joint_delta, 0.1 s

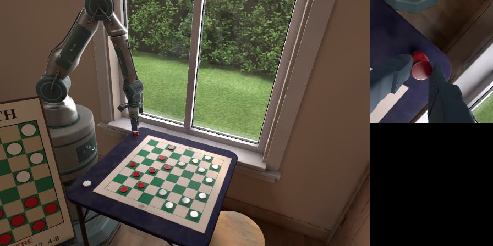R joints -30 28 139 53 17 -41, 311 226 771, -9 22 -97, -33 91 24, 29. Torso joints 104. Base. Camera 856 -853 1484, -21 84 -50, 96 28 7

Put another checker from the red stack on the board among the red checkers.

R507497500487500516491
